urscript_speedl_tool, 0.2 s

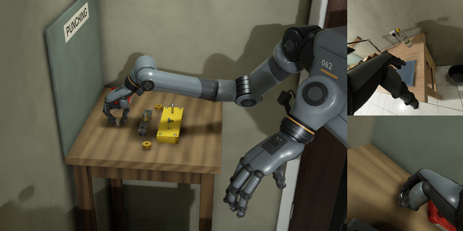R -200 799 1355, -1 100 0, -99 -1 11, 19, tips 17 27 124, 25 62 125, 6 63 125, -13 40 67. L 164 568 681, 0 100 0, 90 0 44, 96, tips 17 13 122, 29 -106 123, 6 -107 125, -18 -107 121. Base. Camera 822, 0 50 87, 100 0 0

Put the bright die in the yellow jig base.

speedl(in_tool([0.000, 0.000, 0.000, 0.00, 0.00, 0.00]), a=5) # right
rq_move(230) # right
set_thumb([0.001, 0.019, -0.002]) # right
set_index([-0.002, -0.021, 0.001]) # right
set_middle([0.000, -0.016, 0.000]) # right
set_ring([0.000, 0.000, 0.000]) # right
speedl(in_tool([0.000, 0.000, 0.000, 0.00, 0.00, 0.00]), a=5) # left
rq_move(0) # left
set_thumb([0.000, 0.000, 0.000]) # left
set_index([0.000, 0.000, 0.000]) # left
set_middle([0.000, 0.000, 0.000]) # left
set_ring([0.000, 0.000, 0.000]) # left
set_base([0.000, 0.000, 0.00])
